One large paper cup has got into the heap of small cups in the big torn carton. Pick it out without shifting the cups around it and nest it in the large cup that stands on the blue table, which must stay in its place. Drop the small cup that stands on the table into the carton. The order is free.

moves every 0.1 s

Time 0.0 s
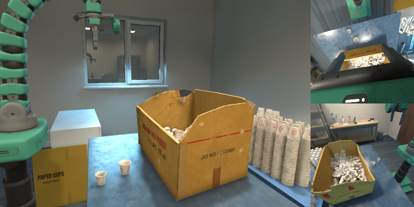C510 R424476506500600500468500595110e369418486

R500499500500500500497
R500505497
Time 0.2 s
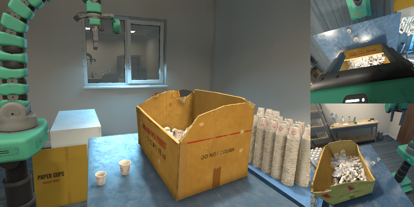C510 R424476506500600500468500595109e370418486

R501516494500499500490
R502528489501499501500
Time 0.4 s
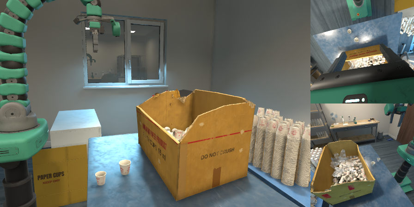C510 R425481504500600499468500595100e369419485

R504539485501498501491
R505546482501497501500
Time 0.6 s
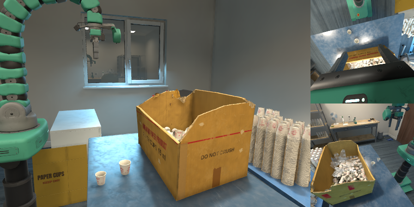C510 R426491500498600500466499594091e370421482

R506548482501497501490
R506549481501497501500
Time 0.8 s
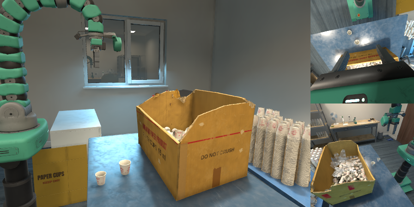C510 R427502496497600501464498593081e373425478

R505549481502497501489
R505548481502497501500
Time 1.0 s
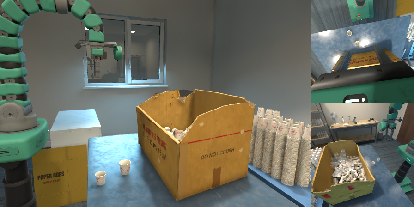C510 R428514492495600502462496592070e376429474

R505549481501496501488
R506548482501496501500
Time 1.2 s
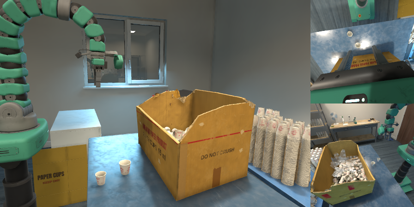C510 R429525488493600503459495591058e381433470

R505549481502496501489
R505549481502496501500
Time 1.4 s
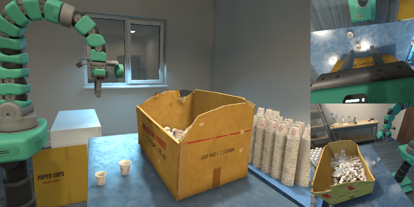C510 R431536484492600504456493590047e386438467

R505549481501496501489
R506549481501497501500
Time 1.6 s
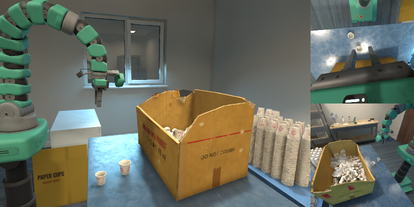C510 R432547480490599505454491588036e391444463

R506550481501497501489
R505550481501496501500
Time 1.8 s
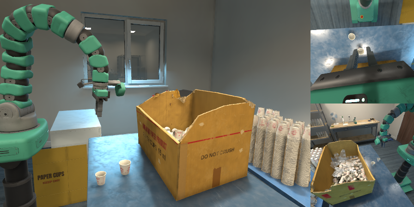C510 R433556477489599505452490587025e397451460

R504550481501496502496
R506549481501496501500
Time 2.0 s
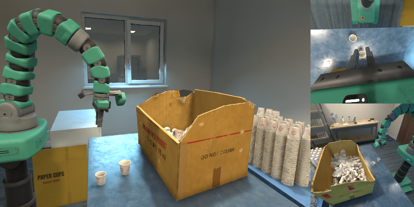C510 R434570473486599506449487585021e404458457

R505550480501496501500
R506550481501497500500
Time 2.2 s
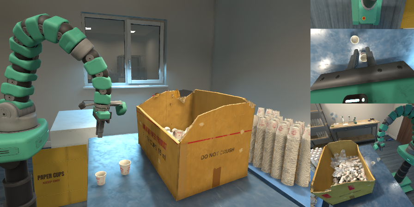C510 R435581468484598507447485583021e410466453

R505550481501497500500
R506548482501497500500
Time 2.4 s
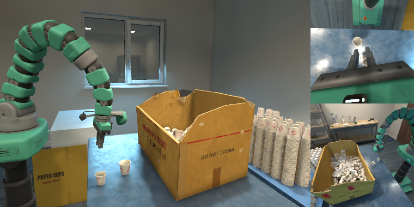C510 R436590466483598508446484582021e416474450

R505546483500498500500
R504539486500498500500
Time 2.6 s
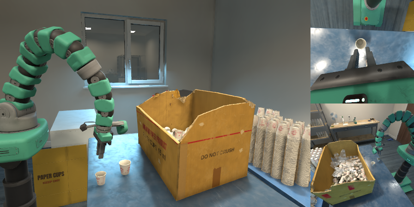C510 R437603462482598508444483581021e422483447

R504532489500498499500
R502524492
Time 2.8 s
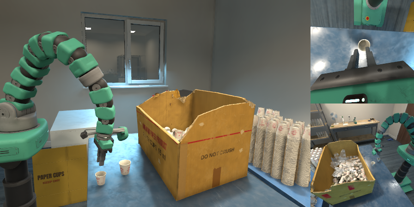C510 R438608460482598509444482581021e425490445

R501515495499499499500
R501507497
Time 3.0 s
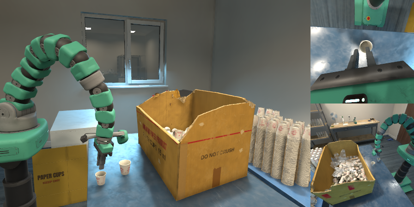C510 R438612459482598508443483580021e427493445

hold
R500500499500500500500
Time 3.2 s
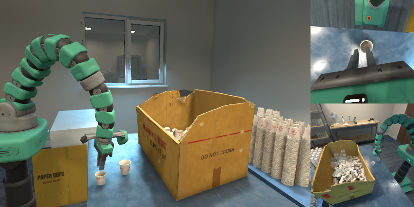C510 R438612459482598508443483580021e427493445

hold
hold
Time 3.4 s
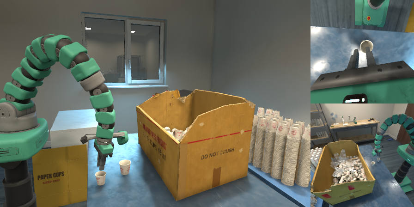C510 R439613458482598508443483580021e427493445

R500504501
R503513501
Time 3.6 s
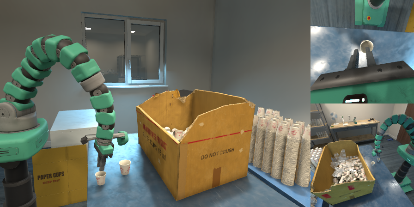C510 R439614459482598508443483580021e428494445

R504519501
R502521501
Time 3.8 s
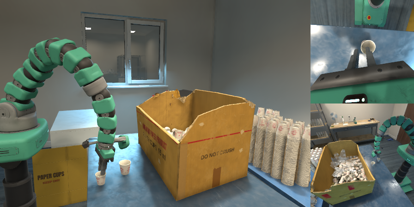C510 R440618459481598508443482580021e430498445

R501518501
R500514500
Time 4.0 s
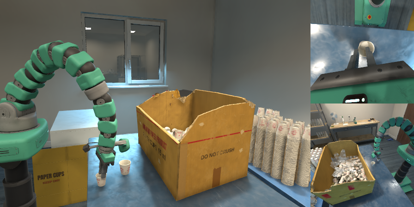C510 R440622459481598508443482580021e432502446

R498512500
R497515501500500500494
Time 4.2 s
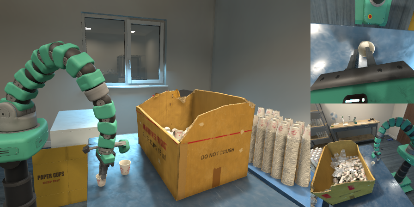C510 R440624459482598508443483580021e432503446

R497514501
R497510501500500501484
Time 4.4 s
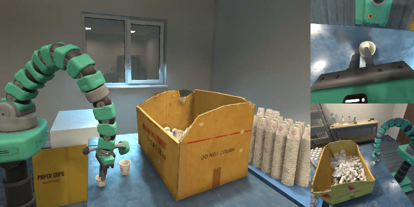C510 R440626459483598508443484580015e433505446

R497507502
hold
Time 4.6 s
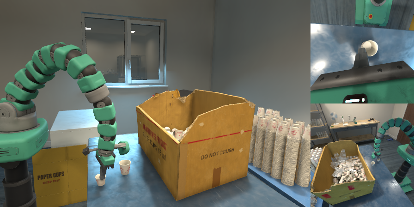C510 R440626459482598507443484580000e433505446

hold
R497503502501500501513
R497495501
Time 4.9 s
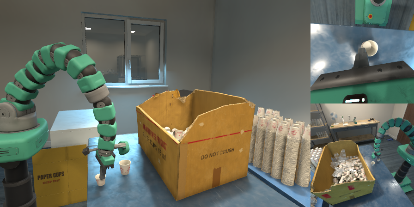C510 R440626459482598508443483580009e433505446

R497485499500500501511
R497476497
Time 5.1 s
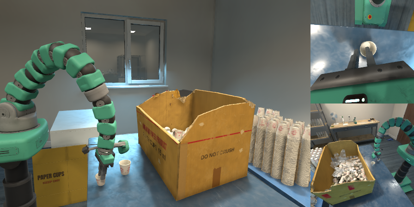C510 R439623459482598508443483580020e432502446

R496475495
R496480495501500501500
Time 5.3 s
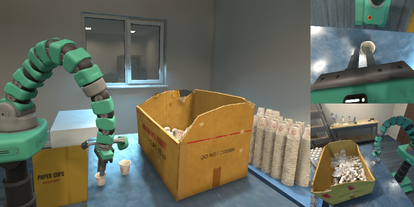C510 R439619458482598508443483580020e429498445

R497487496
R498494498
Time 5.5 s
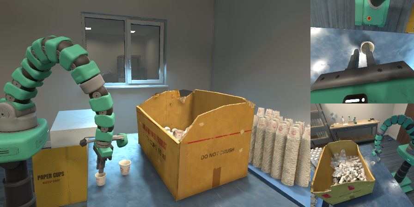C510 R438615457482598509443482580020e428496443

hold
hold
hold
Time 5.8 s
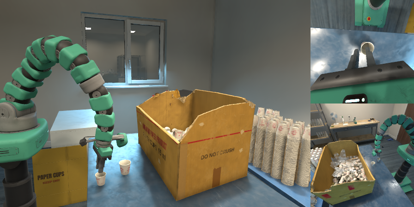C510 R438615457481598509443482580020e427495443

hold
R499498500
hold
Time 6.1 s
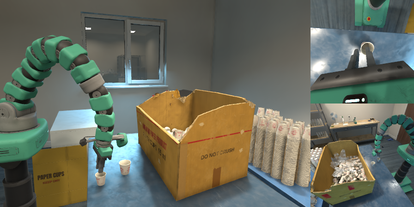C510 R438615457481598509443482580020e427495443

hold
hold
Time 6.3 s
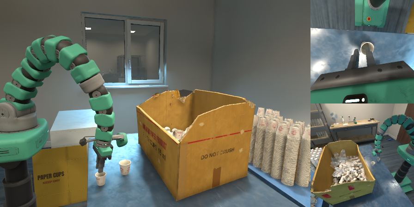C510 R438615457481598509443482580020e427495443

R503505502500500499500
R505512503
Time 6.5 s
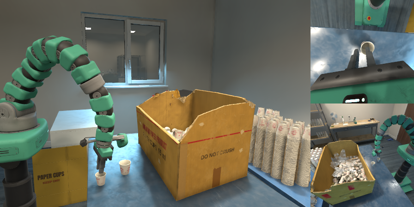C510 R439617458482598509443482580020e428496443

R505516503
R503515502
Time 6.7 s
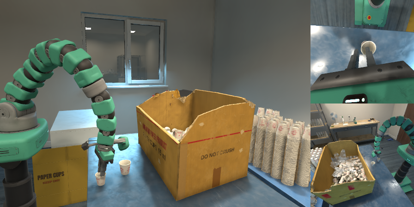C510 R439620458481598509443482580020e430500444

R501513502499500499500
R499511501
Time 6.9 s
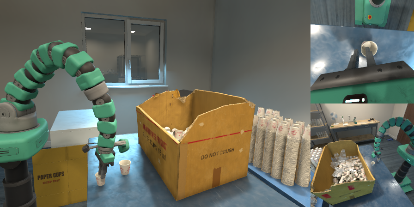C510 R440623459482598508443483580020e432502445

R499510501
R499509500
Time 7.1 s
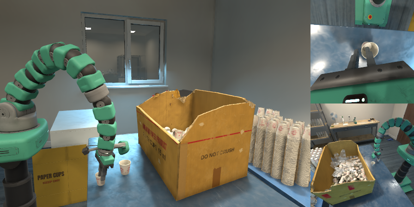C510 R439626459482598508443483580020e433504446

hold
R500500500
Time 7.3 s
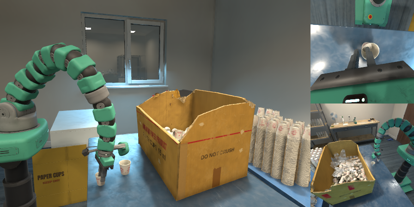C510 R439627459482598508443483580020e433506446

hold
R499499500500500500495
R499498500
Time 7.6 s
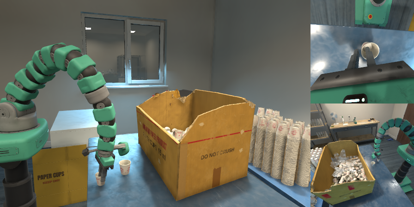C510 R439627459482598508443483580020e433506446

hold
hold
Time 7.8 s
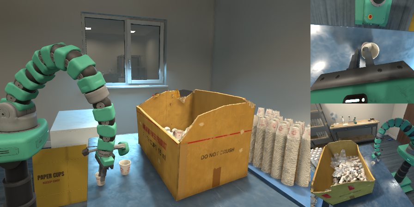C510 R439627459482598508443483580015e433505446

R500499500500500500485
hold
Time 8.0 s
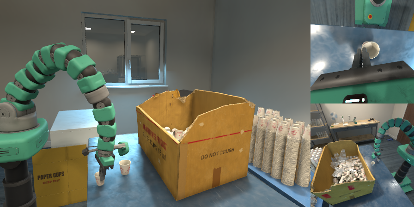C510 R439627459482598508443483580004e433505446

hold
hold
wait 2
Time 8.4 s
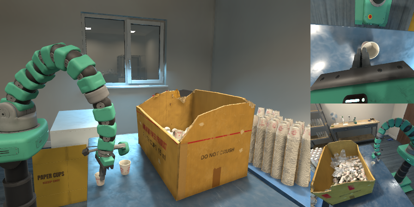C510 R439627459482598508443483580003e433505446

R501488500
R503475501
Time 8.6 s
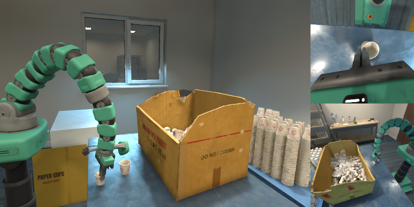C510 R440625459482598508443483580003e432504446

R508462504501500499500
R513453506501501499500e484466501
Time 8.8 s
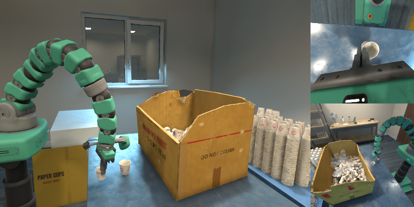C510 R442617460484598508442484580003e430497446

R516449508500502498500
R520449509500503497500
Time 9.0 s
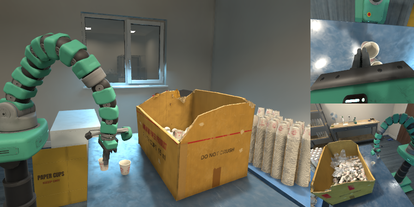C510 R444609461485598508443484581003e426489447

R523449510501503497500
R525450510501503496500
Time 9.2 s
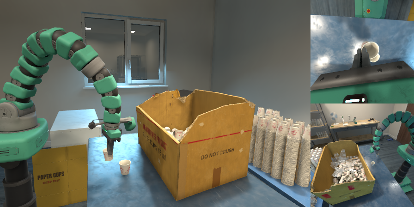C510 R449597463488599509444486582003e423481448

R525451511500503496500
R527451512500503495500
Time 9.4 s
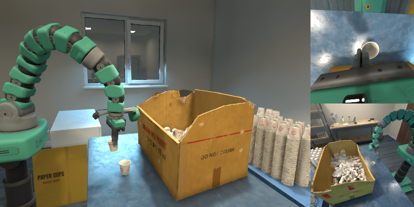C510 R454586465491599509446487583003e421474451

R529453513501503495500
R530454515501503495500
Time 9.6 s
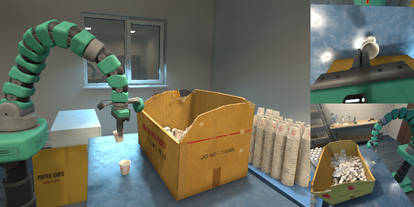C510 R462574469496599510448489585003e420469454

R533456515500503494500
R534459516500503494500
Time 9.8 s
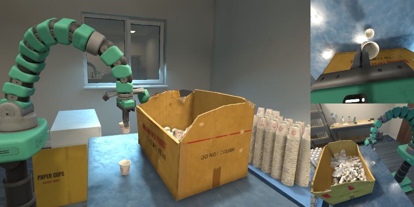C510 R469564472501599511449491586003e420464457

R537460517500504494500
R539463519500504493500
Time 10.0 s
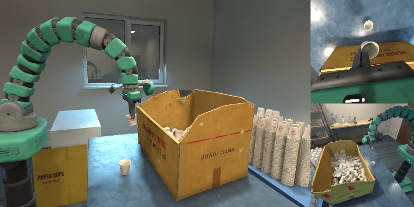C510 R477555476505599511452493587003e421461462

R543467521500503493500
R544473522500503493500
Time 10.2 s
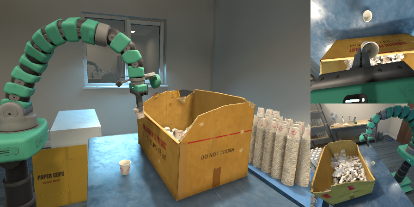C510 R483550479509599511453494588003e424460468

R548481524500504493500
R549490525500504492500
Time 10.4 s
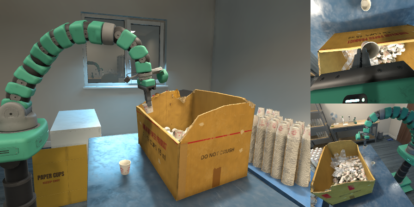C510 R496543485514598511456496590003e429461474

R550500526499503492500
R549509526499503492500
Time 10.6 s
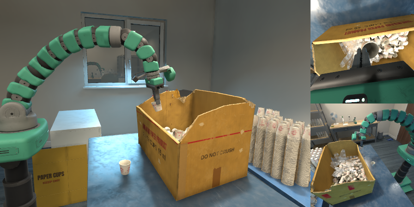C510 R507543491519598511458498591003e436466481

R547519526500503492500
R543526523500503492500
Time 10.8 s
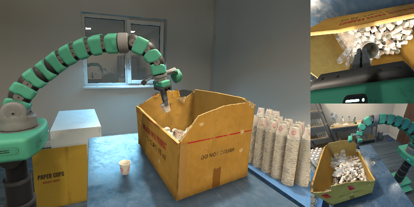C510 R517547497524597510460500592003e442474488

R540532521500503492500
R538536521500503492500e520545524
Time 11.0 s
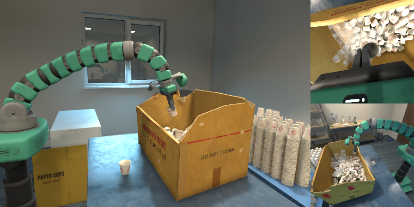C510 R526554502528595510463501593003e448483494

R535539519500503492500
R533541518500503492500
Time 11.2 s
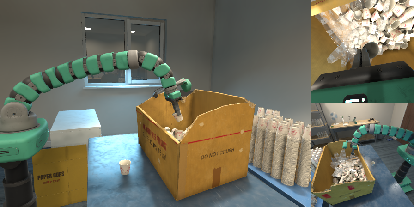C510 R534562506533594510465503594003e453494499

R529543515500503493500
R526542514500503494500
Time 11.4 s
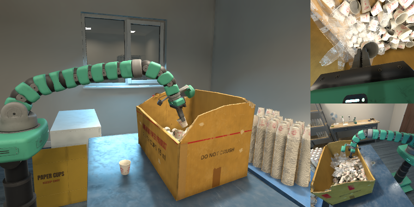C510 R539569509536593509466504594003e456505502

R522539512500502495500
R516534508500501495500
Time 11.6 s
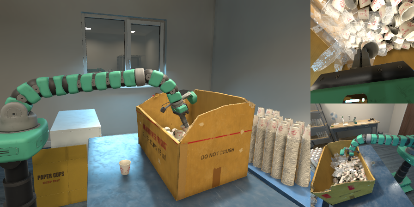C510 R546581513539592508469505595003e460516505

R509526504
R505517503501501497500
